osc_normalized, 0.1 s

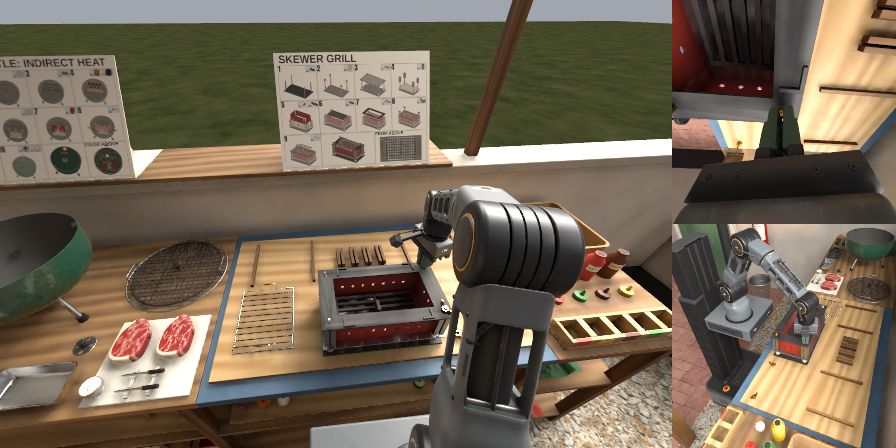R 503 -134 172, 0 0 -100, 96 28 0, 4. Base. Camera 25 158 718, 77 -7 -63, -9 -100 0

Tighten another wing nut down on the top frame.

[0.000, 0.000, 0.000, 0.000, 0.005, -0.020, 1.00, 0.000, 0.000, 0.000]
